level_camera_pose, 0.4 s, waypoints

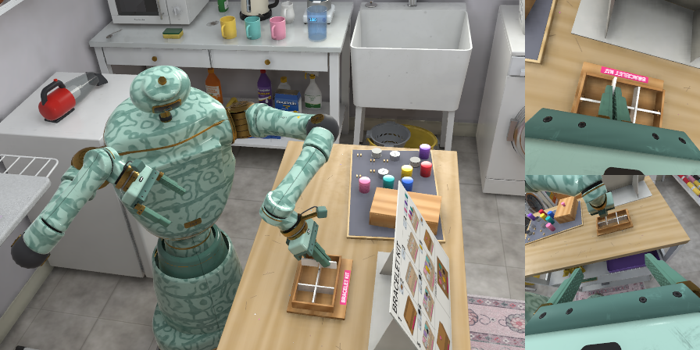R -309 912 1082, 77 62 -15, -21 3 -98, 110. L 77 1083 1020, 56 82 -14, -22 -1 -97, 3. Base. Camera 2013, -5 61 79, 100 8 0
R423728521577562485479503402110 L519771505556582486478499403003 B500500500

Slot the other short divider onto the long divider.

L520774505552584487478499403000
